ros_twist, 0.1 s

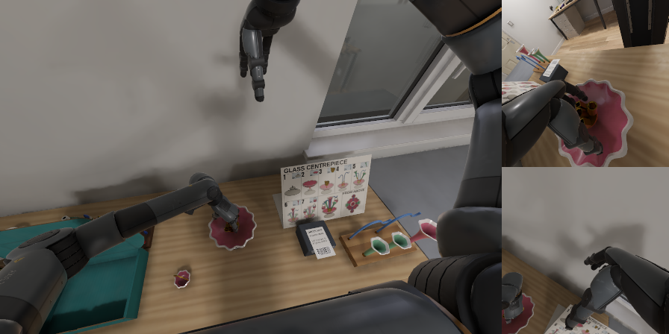R 489 -84 652, 0 0 -100, 100 0 0, 96, tips 17 -13 122, 29 106 123, 6 107 125, -18 107 121. L 444 32 119, 9 11 -99, 55 82 14, 58, tips 16 4 123, 28 -96 125, 6 -44 75, -13 -40 66. Base. Head -10 48. Camera 128 -14 797, 66 -12 -74, -18 -98 0

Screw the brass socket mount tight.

right_twist: {linear: {x: 0.000, y: 0.000, z: 0.000}, angular: {x: 0.00, y: 0.00, z: 0.00}}
right_gripper: {position: 0.096}
right_thumb: {thumb_x: 0.000, thumb_y: 0.000, thumb_z: 0.000}
right_index: {index_x: 0.000, index_y: 0.000, index_z: 0.000}
right_middle: {middle_x: 0.000, middle_y: 0.000, middle_z: 0.000}
right_ring: {ring_x: 0.000, ring_y: 0.000, ring_z: 0.000}
left_twist: {linear: {x: 0.021, y: 0.101, z: 0.002}, angular: {x: 0.01, y: 0.04, z: 0.12}}
left_gripper: {position: 0.058}
left_thumb: {thumb_x: 0.000, thumb_y: 0.000, thumb_z: 0.000}
left_index: {index_x: 0.000, index_y: 0.000, index_z: 0.000}
left_middle: {middle_x: 0.000, middle_y: 0.000, middle_z: 0.000}
left_ring: {ring_x: 0.000, ring_y: 0.000, ring_z: 0.000}
cmd_vel: {linear: {x: 0.000, y: 0.000}, angular: {z: 0.00}}
head: {pan: 0.00, tilt: 0.00}
